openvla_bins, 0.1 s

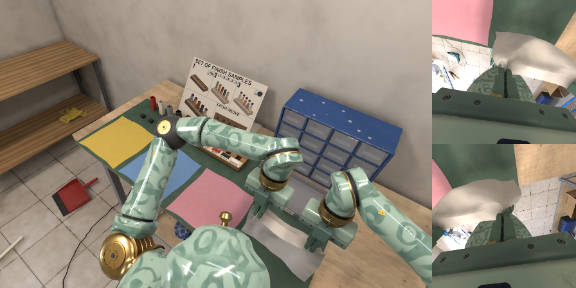R 237 253 633, -16 78 61, 79 47 -40, 2. L 117 186 692, -15 78 61, 79 47 -40, 2. Base. Camera 884, 5 -69 -72

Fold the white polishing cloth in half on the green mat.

128 128 129 128 128 128 0 128 129 129 128 128 128 0 128 128 128
